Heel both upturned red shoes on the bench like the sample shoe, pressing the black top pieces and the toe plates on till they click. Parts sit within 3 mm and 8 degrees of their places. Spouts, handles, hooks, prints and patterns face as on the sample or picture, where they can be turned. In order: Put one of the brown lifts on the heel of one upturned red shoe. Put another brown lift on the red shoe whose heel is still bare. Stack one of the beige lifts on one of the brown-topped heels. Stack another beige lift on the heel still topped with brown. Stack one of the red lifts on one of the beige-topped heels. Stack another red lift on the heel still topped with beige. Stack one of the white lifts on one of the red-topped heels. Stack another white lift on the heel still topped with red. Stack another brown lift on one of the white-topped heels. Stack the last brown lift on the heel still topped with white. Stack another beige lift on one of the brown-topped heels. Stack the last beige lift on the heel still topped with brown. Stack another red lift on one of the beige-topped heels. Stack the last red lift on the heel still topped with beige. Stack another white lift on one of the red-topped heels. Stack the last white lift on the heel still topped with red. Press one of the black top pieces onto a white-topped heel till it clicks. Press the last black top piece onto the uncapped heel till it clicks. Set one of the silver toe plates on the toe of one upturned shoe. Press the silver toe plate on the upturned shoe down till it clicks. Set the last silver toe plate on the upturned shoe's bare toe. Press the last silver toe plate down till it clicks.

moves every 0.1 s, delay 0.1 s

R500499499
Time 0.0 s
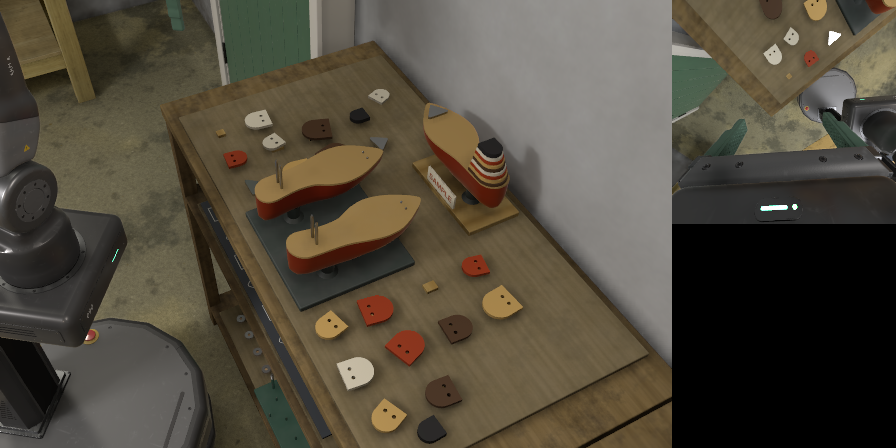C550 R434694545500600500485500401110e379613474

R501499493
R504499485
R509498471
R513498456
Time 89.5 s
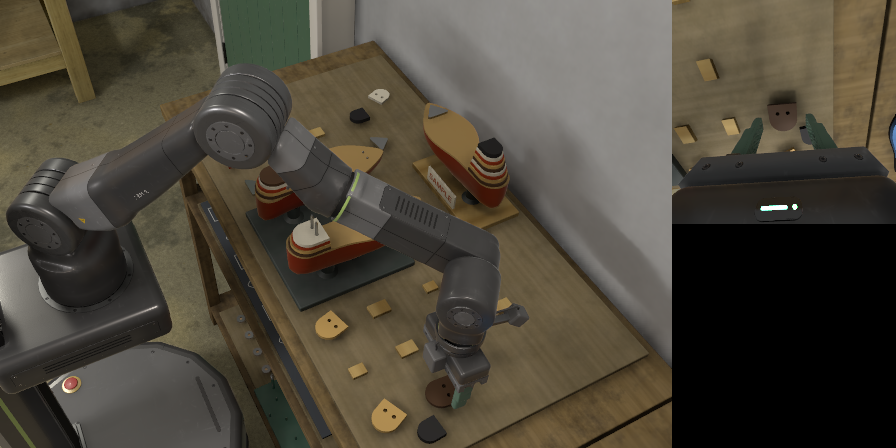C550 R546757386500600500538500408061e474653423

hold
hold
hold
R499503501
R499511501
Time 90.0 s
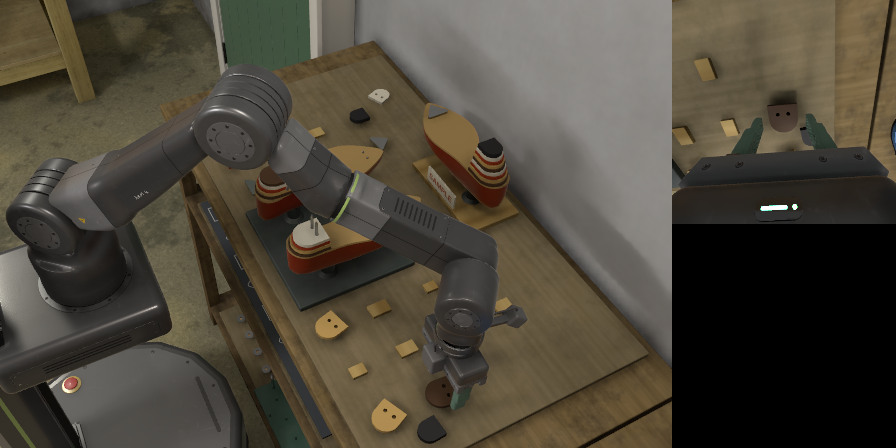C550 R546758387500600500538500408061e474653423

R499516501
R499512501
R498506501500500500474
R498502500
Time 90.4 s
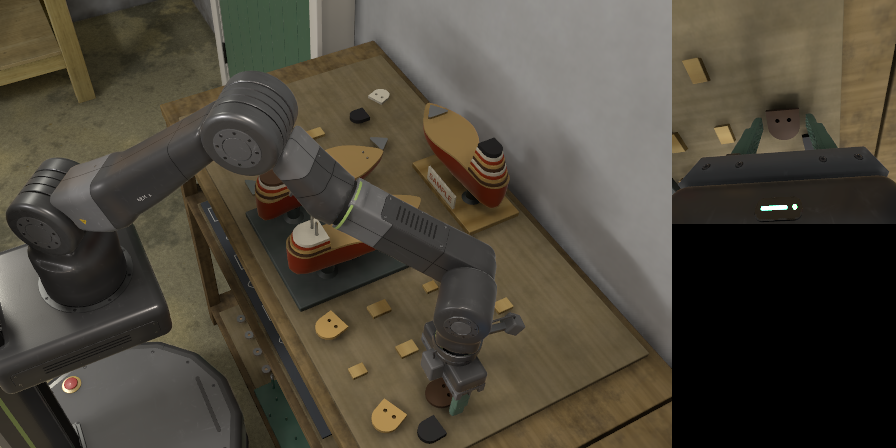C550 R546763387500600500538500408061e476655422

R499500500
hold
hold
hold
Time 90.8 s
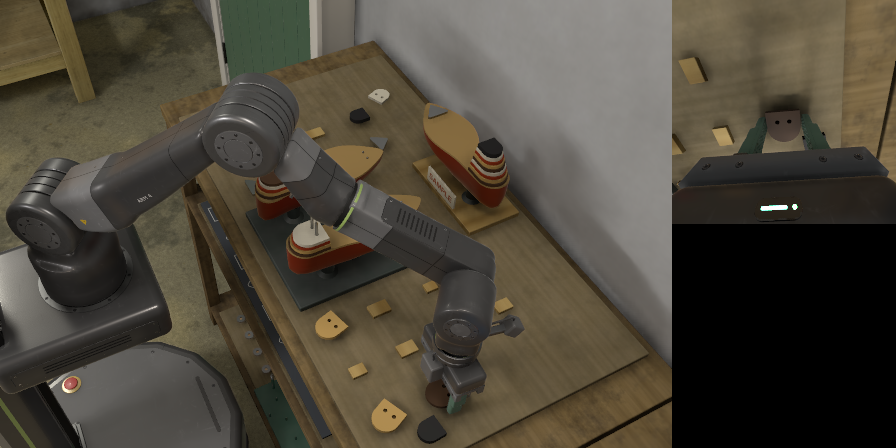C550 R546764387500600500538500408046e476656422

hold
hold
R498489501
R497477502
R491462509
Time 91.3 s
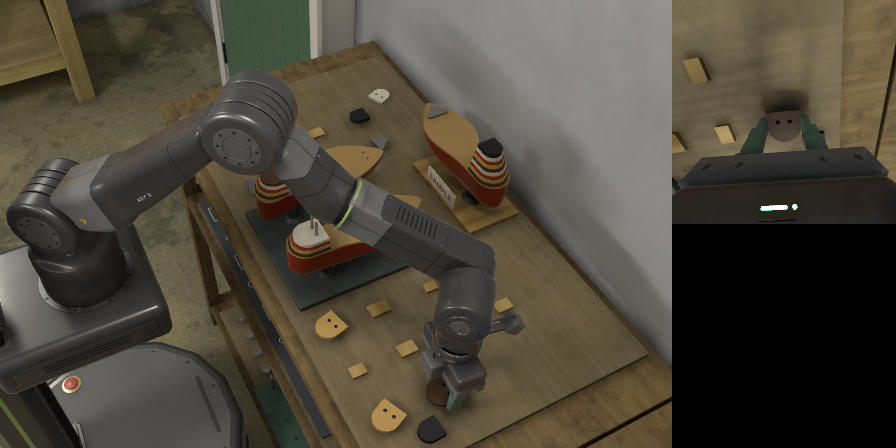C550 R546761387500600500538500408046e475655423

R483452518
R473451528500499500500
R466457535
R463463540500498501500
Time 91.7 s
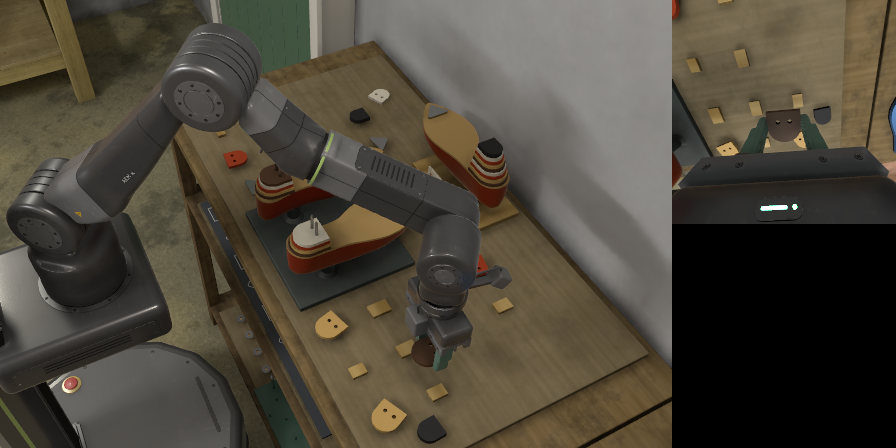C550 R538742396500600500539500408046e465642428

R461466542500498501500
R459469543500498500500
R459471543501498500500
R458473544501498501500
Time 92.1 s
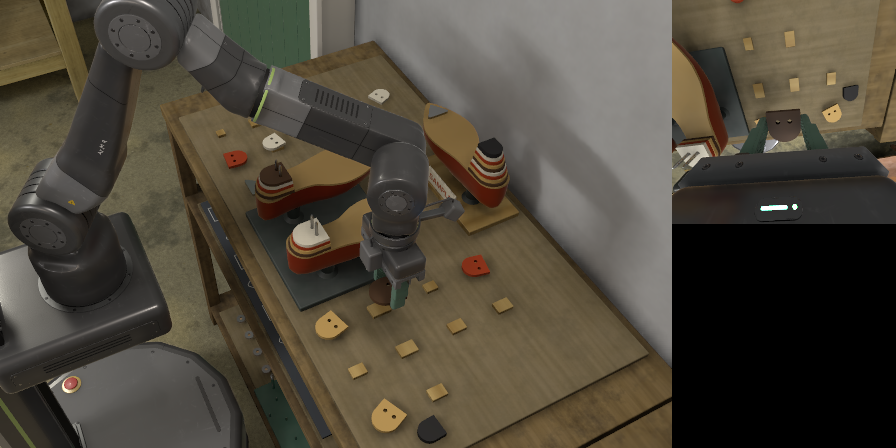C550 R521728414501600499542499409046e446626438

R458475545500498501500
R457480546500498500500
R458486545501498500500
R464496538
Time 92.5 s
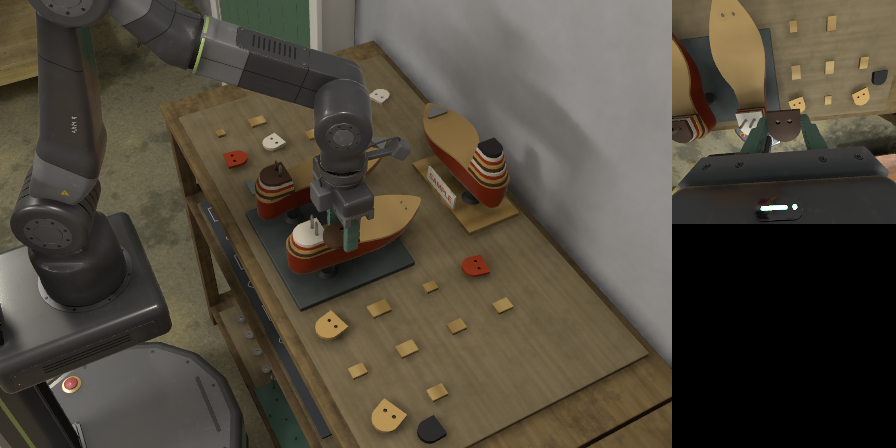C550 R503719433501600499544499410046e425616445

R472506529500499501500
R484513517500499501500
R494514507
R499510502
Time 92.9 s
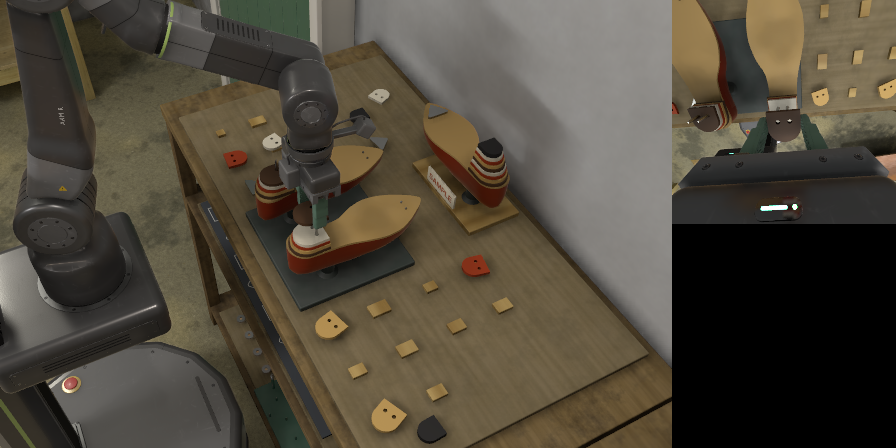C550 R493722443500600500546500411046e415614448

hold
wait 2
R499500500
R500501500
R500503500
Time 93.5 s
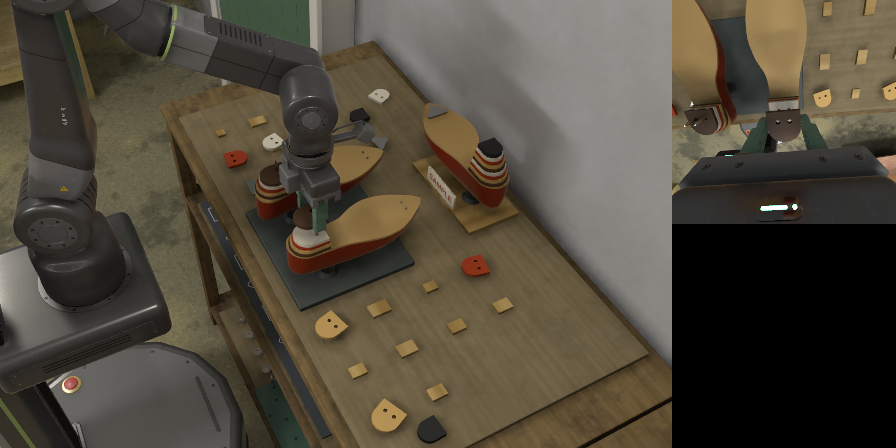C550 R493724443500600500545500411046e416614448

R499505500
R499506500
R499504500
R499502500
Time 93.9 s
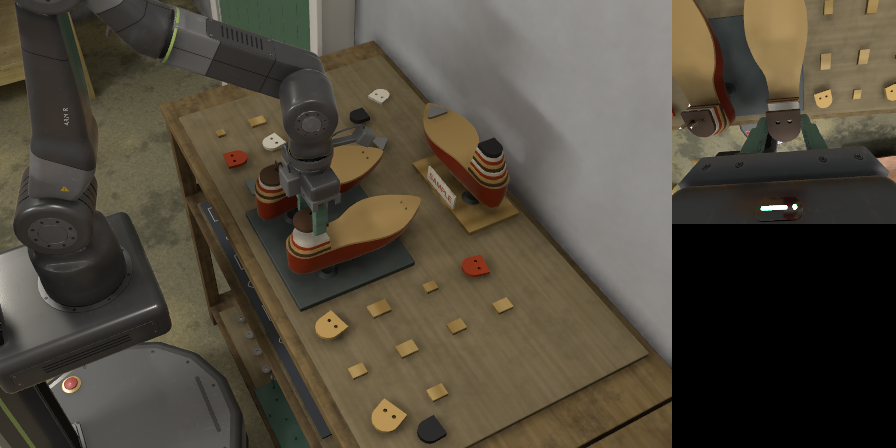C550 R493726443500600500545500411046e418614449

hold
hold
hold
R499506500
R499515500
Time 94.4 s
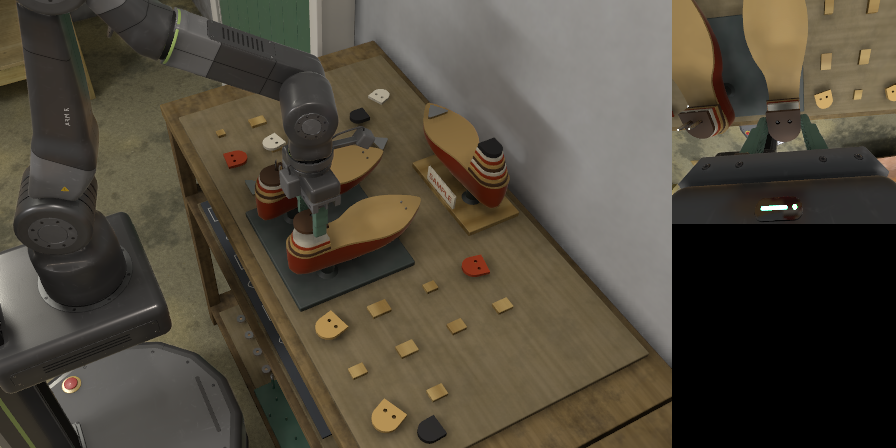C550 R493726443500600500545500411046e418614449

R499516500
R499510500500500500511
R499504500
hold
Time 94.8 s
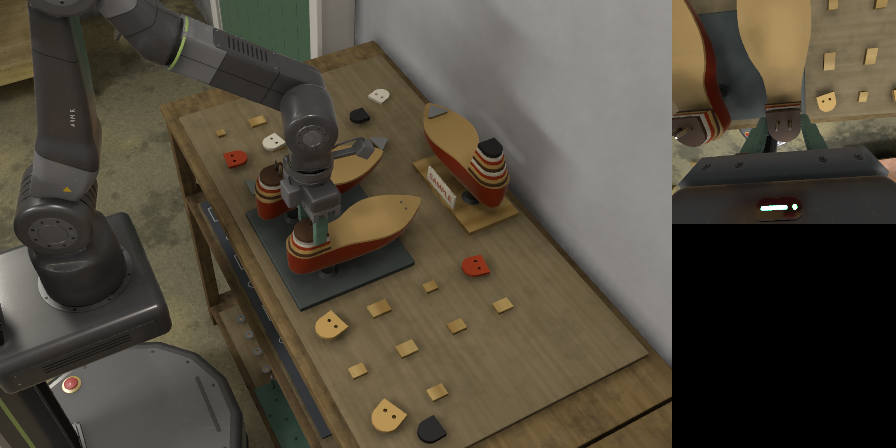C550 R493732443500600500546500411046e421615449

hold
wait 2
R500496501
R500486500
R500475498
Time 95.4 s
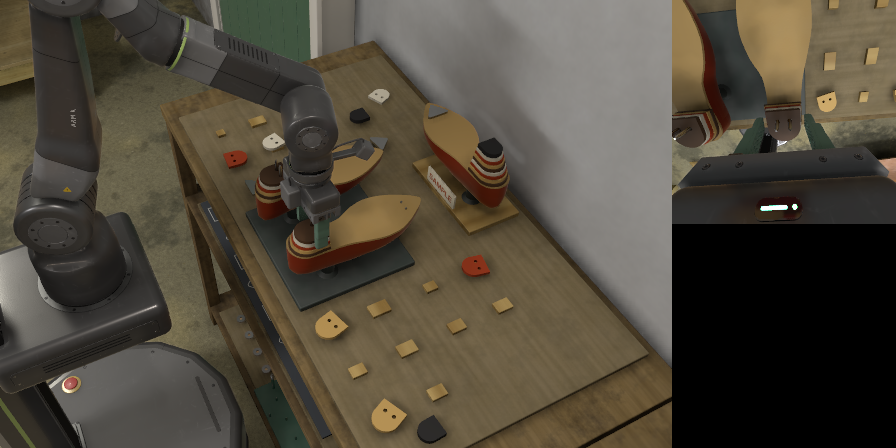C550 R493732443500600500545500411057e421615449

R502466493500499500500
R506468484500497500500
R512482470500494500500
R518497459500492500500
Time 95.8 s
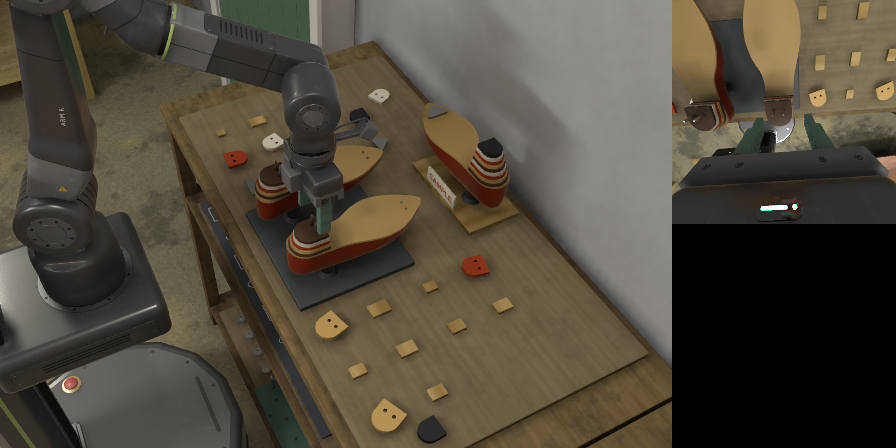C550 R495719440500600500547500412057e416614447

R521508453500492500500
R522514451500492500500
R521517451499491500500
R520520452499491500500
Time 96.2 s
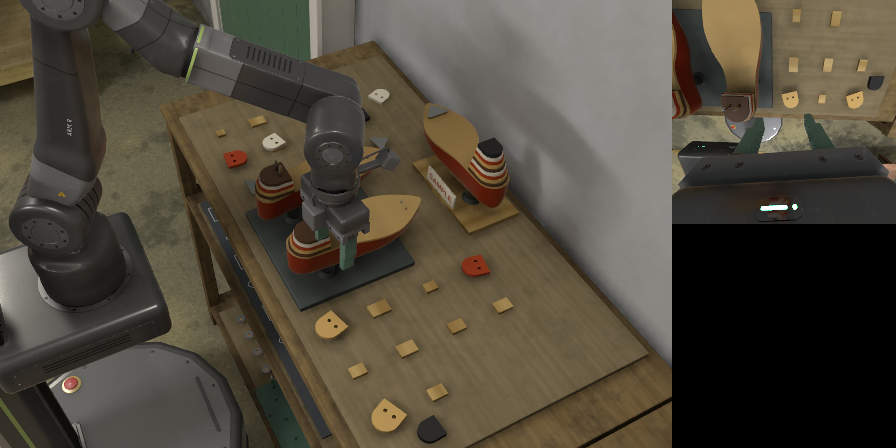C550 R504721421500600501557501418057e426617442

R520522453499492499500
R520523453500492499500
R520524454500492500500
R519526455499492500500
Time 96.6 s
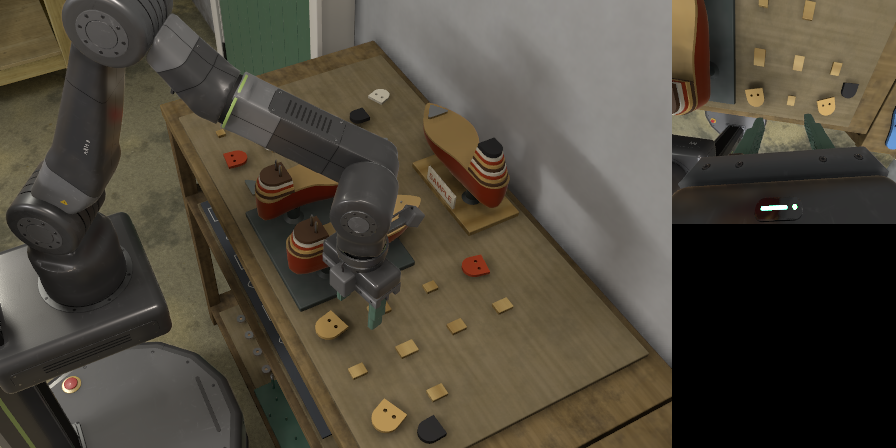C550 R513730400500600501567501426057e441624433

R518529458499492499500
R516533463499493499500
R512539470499495499500
R508540480500497500500
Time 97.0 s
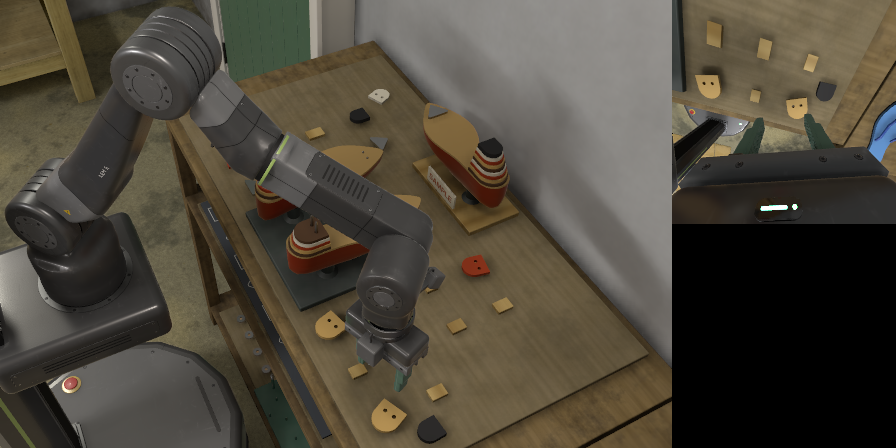C550 R521743381500600500576501435057e455635422

R504530491500498500500
R500518498
R498507501499500499500
hold
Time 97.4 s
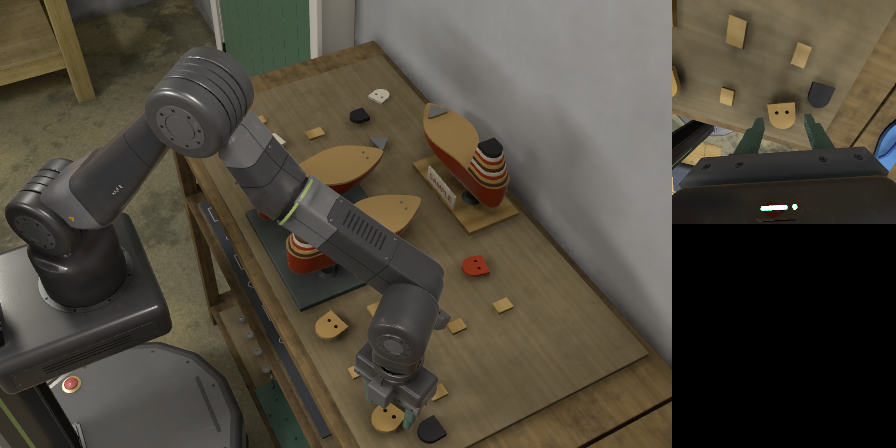C550 R524757376499600500578501437057e462642417

hold
hold
hold
R499502501
R499511501
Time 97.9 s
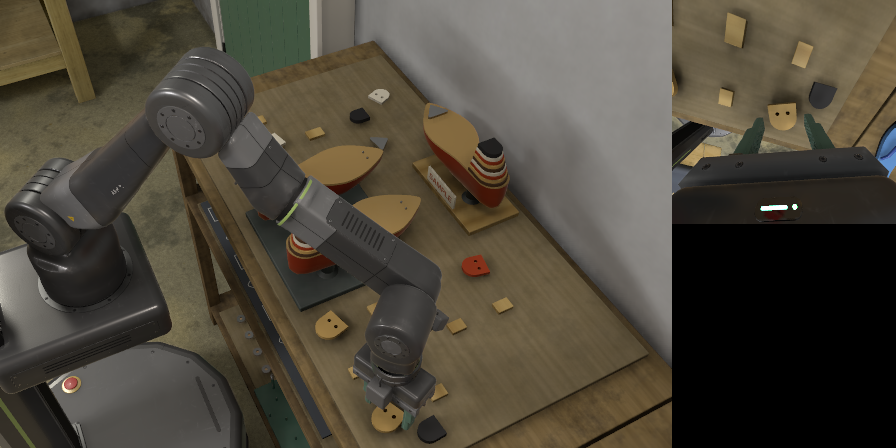C550 R524758376500600500578500437057e462642417

R499516501
R499513501
R499507501500500500475
hold
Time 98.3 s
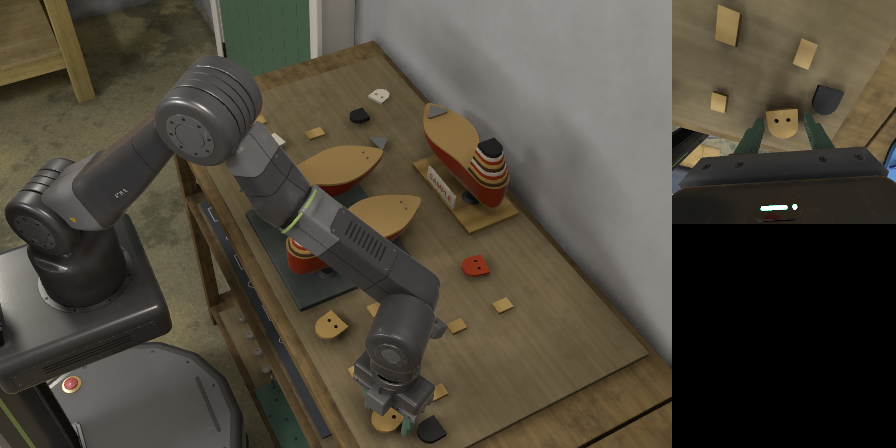C550 R524763376500600500578500437057e465645417

hold
hold
hold
R499499500
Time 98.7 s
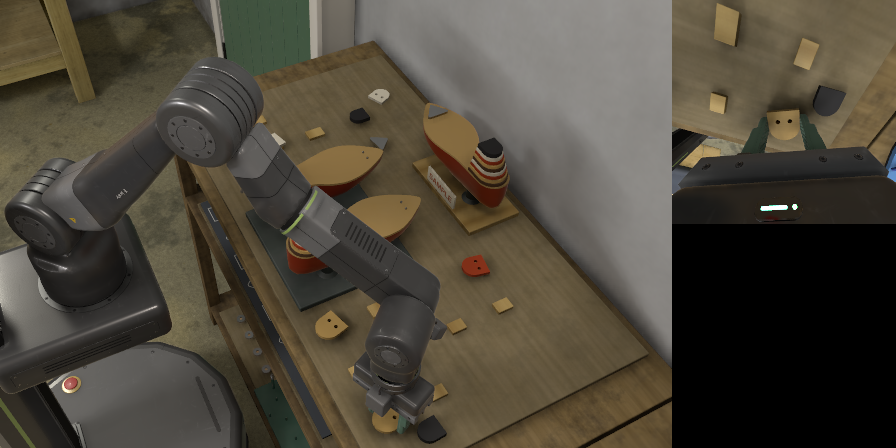C550 R524764376500600500578500437043e465645416

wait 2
R499489501
R498478502
R495463510500502499500
R490452520500504500500
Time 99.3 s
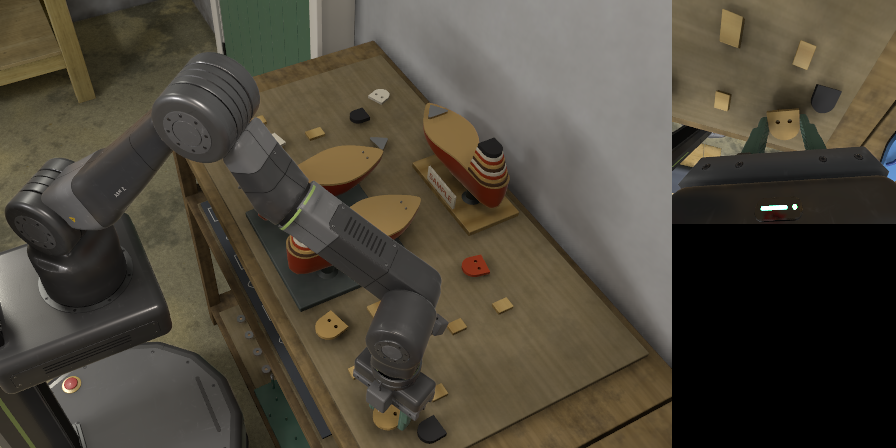C550 R524760376500600500578500437043e463643417

R485450532500505500500
R480456541500507500500
R478462546500508500500
R477465549500509500500
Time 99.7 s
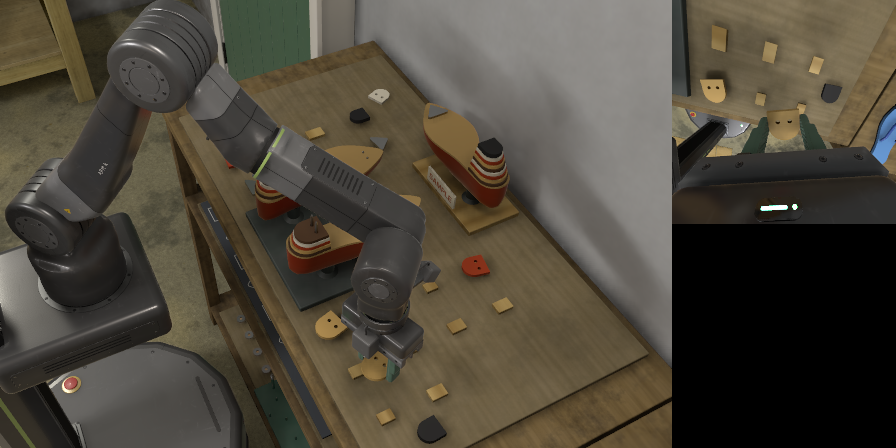C550 R518740389500600500573499431043e450630427

R476468551501509501500
R475470552501509501500
R476473553501510500500
R475475554500510500500
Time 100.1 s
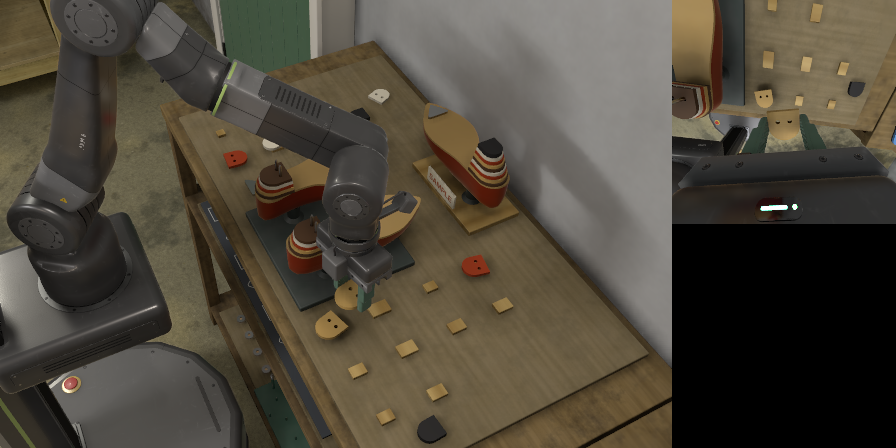C550 R508726410500600500563500422043e433620438

R474481555500510500500
R475488555501509500500
R479499546501508501500
R485508534501506501500
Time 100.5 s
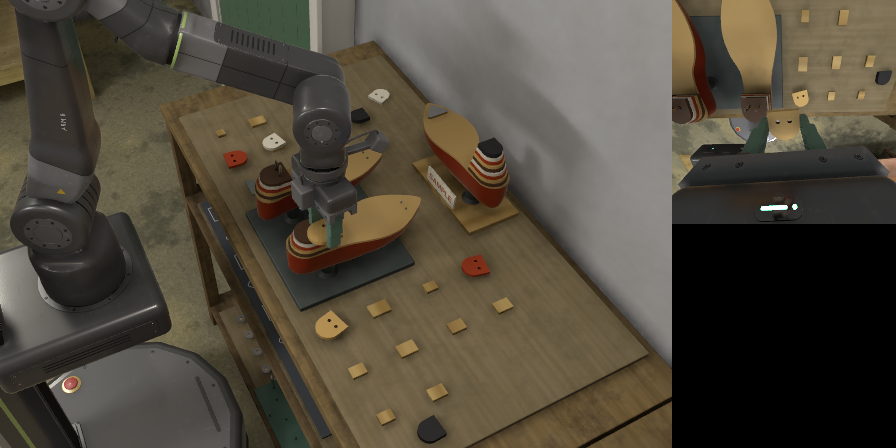C550 R497718433501600499551499414043e417614446

R492513519
R497514508501501500500
R499510502500501500500
hold
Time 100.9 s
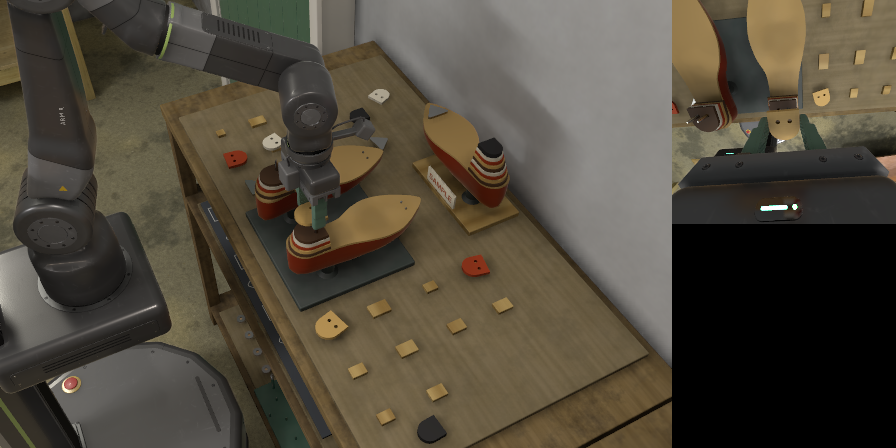C550 R493722443500600500546500411043e416614448

hold
hold
R499500500
R500502500
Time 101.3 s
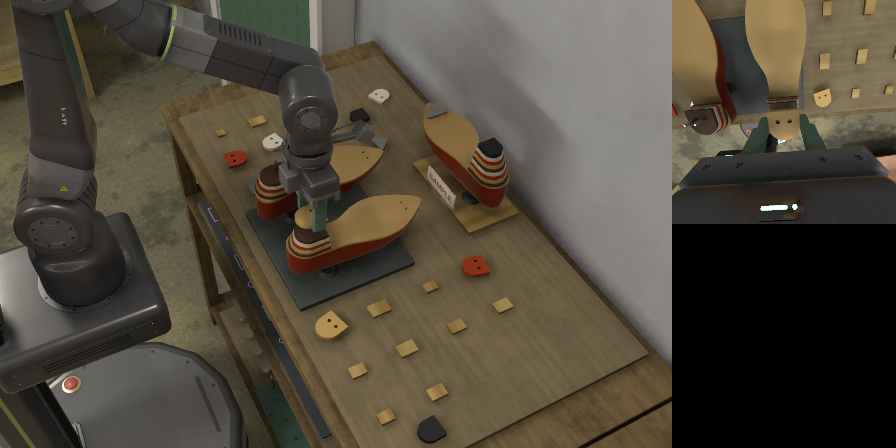C550 R493723443500600500545500411043e416614448

R500503500
R499504500
R499505500
R499505500
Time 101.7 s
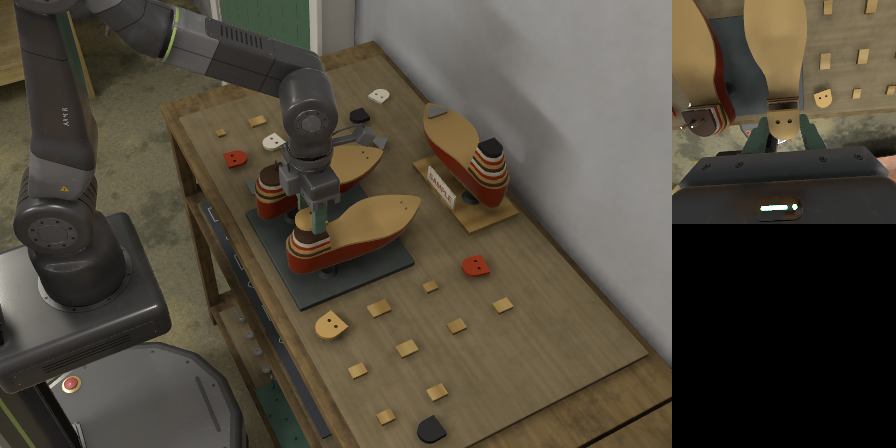C550 R493725443500600500545500411043e417614449

hold
hold
hold
R499504500
R499510500
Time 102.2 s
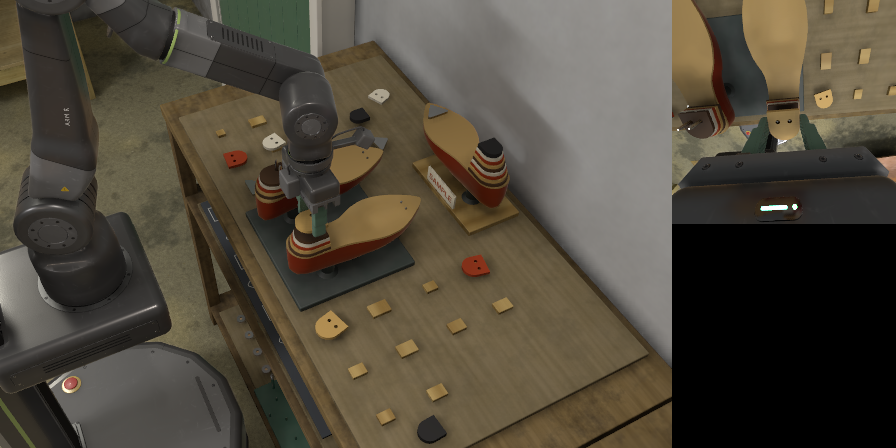C550 R493726443500600500545500411043e418614449

R500511500
R499508500500500500511
R499504500
hold
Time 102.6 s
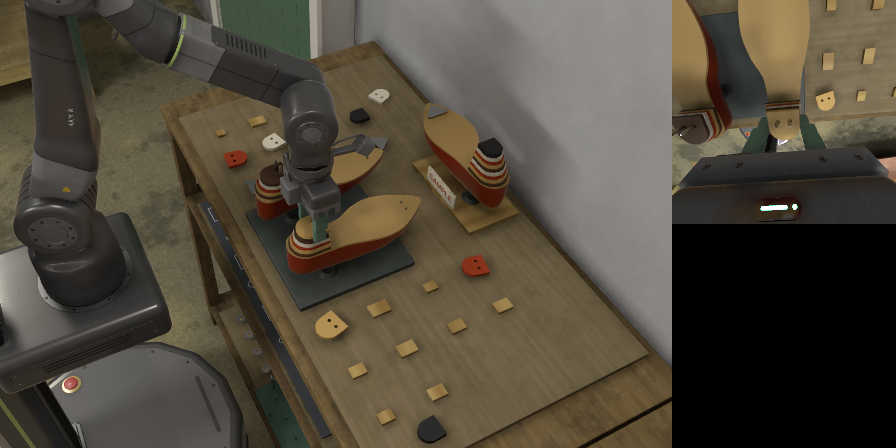C550 R493730443500600500545500411043e420615449

hold
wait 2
R499496500
R499488500
R500479499
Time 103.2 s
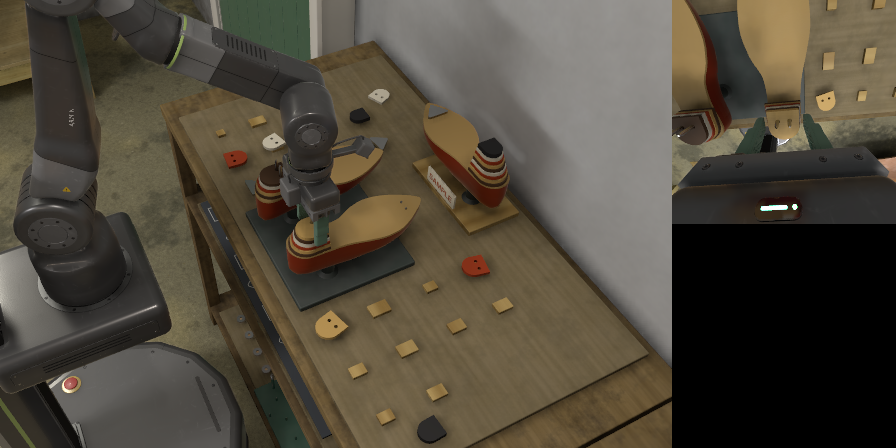C550 R493730443500600500545500411054e420615449

R501471494500498500500
R503469486500495500504
R507478473500491500500
R511492463500489500500
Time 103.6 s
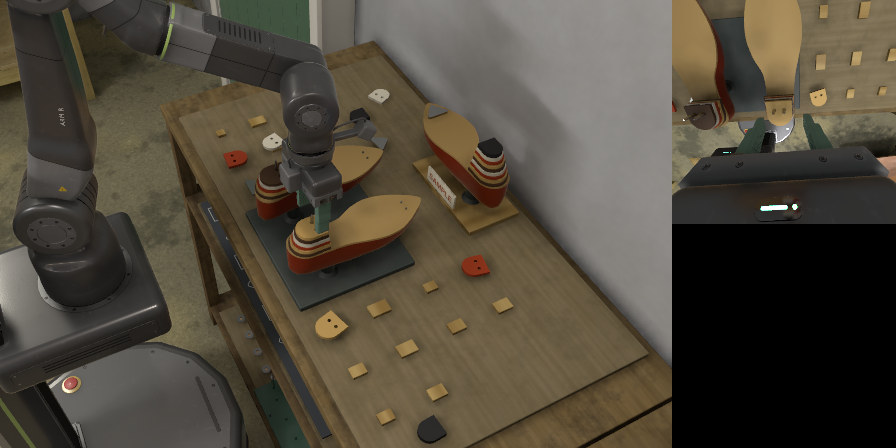C550 R494719440500600500548500412054e415614447

R512507460500488500500
R511521464500489500500
R508536473500492500500
R505546481499494500500
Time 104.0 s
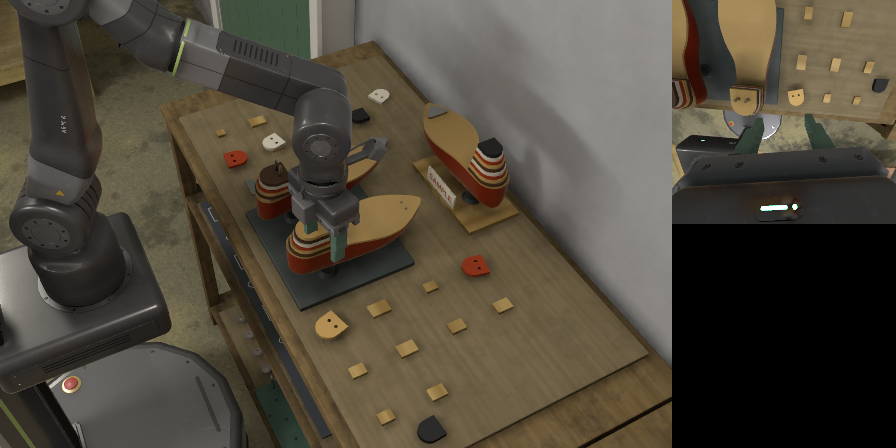C550 R499721424500600501562501422058e422615443

R503551488499496499500
R502551493499498499500
R500550496500499500500
R499544498500499500500
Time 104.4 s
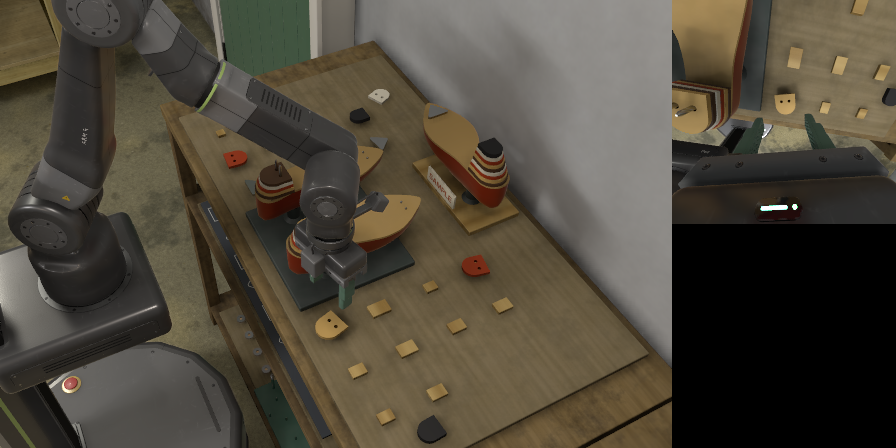C550 R501742418500600500567500426058e437621440

R499532500
R499518501
R499507501
R499501500
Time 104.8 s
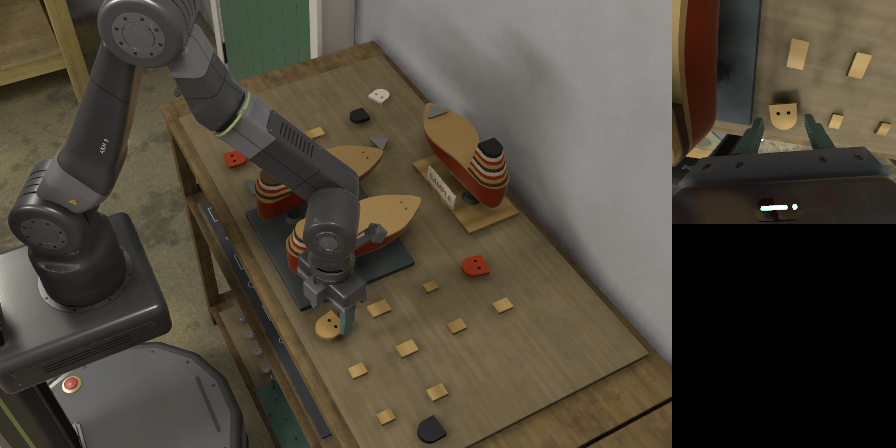C550 R501757417500600500568500427058e447627439

hold
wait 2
R499502501
R499510501
R498515501
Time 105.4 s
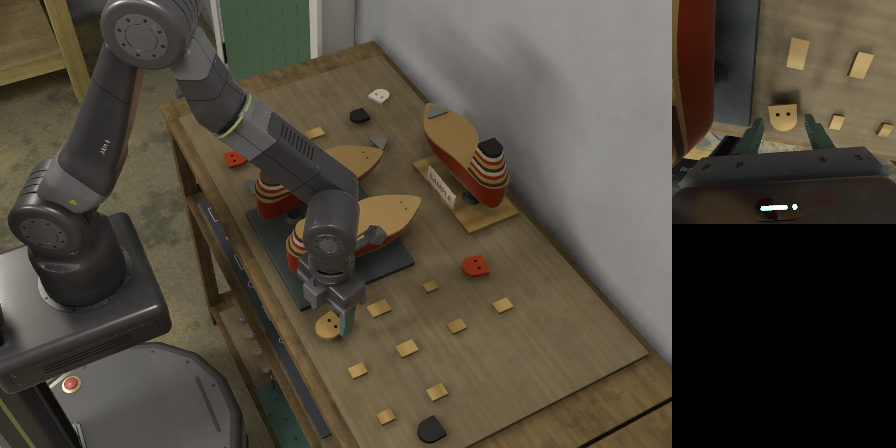C550 R501758417500600500568500427058e448627439

R498513501500501500500
R499507501500501499474
R499503500
hold
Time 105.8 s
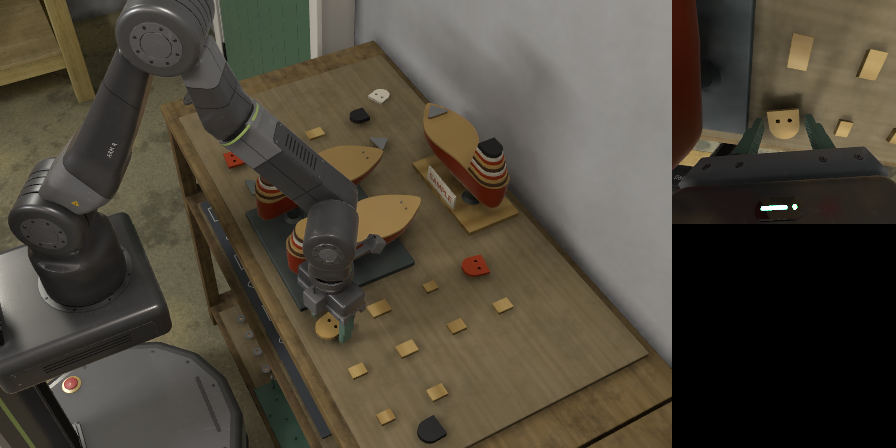C550 R501763418500600500567500426058e451629439

hold
hold
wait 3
R499490501
R499479501
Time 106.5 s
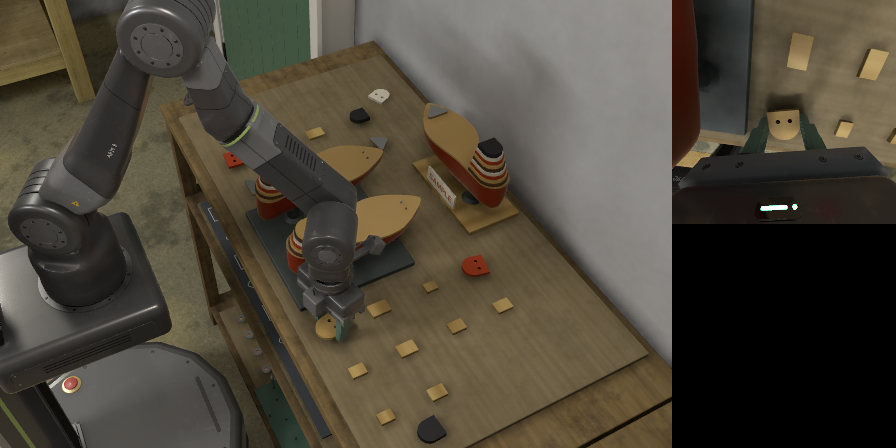C550 R501764417500600500567500426043e452630439

R498463501
R498450502
R497441504
R496439507500501501500
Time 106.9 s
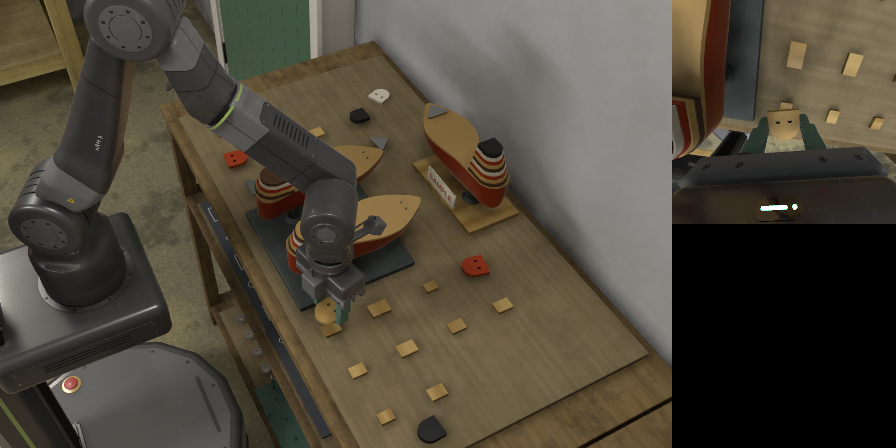C550 R501749418501600500567500426043e441623440

R494440512500502501500
R492443518500502500500
R488453528500503500500
R484465538500505500500
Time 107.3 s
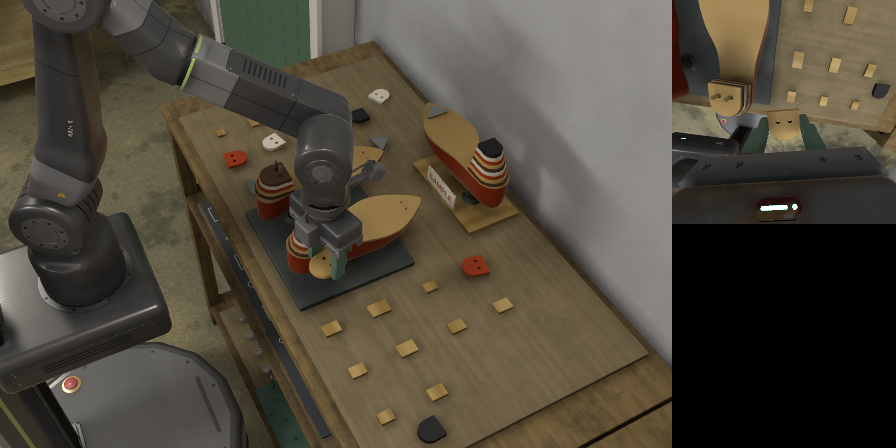C550 R499724423501600500566500425043e423616443

R480480547500507501500
R477491554501507501500
R476500557501507500500
R476504557501507500500
